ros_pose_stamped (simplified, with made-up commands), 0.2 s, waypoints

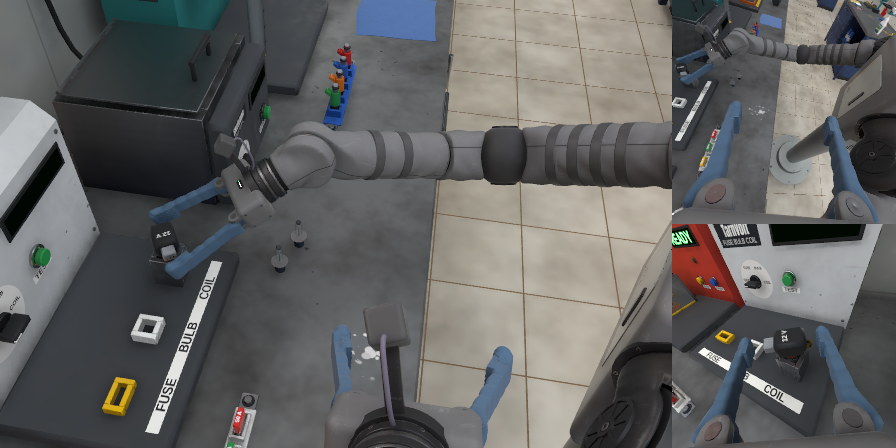R 707 184 123, 50 77 -39, 84 -54 0, 97. L 253 284 373, 27 -79 -56, -92 -38 9, 124. Camera 161 566 861, 36 -56 -74, -83 -56 2
right_pose: {position: {x: 0.7072, y: 0.1841, z: 0.1233}, orientation: {x: -0.733, y: -0.398, z: -0.483, w: 0.264}}
right_gripper: {position: 0.0971}
left_pose: {position: {x: 0.2526, y: 0.2844, z: 0.3728}, orientation: {x: 0.745, y: -0.471, z: 0.369, w: 0.293}}
left_gripper: {position: 0.1240}

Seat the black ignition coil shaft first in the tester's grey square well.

right_pose: {position: {x: 0.7017, y: 0.1745, z: 0.1309}, orientation: {x: -0.733, y: -0.398, z: -0.483, w: 0.264}}
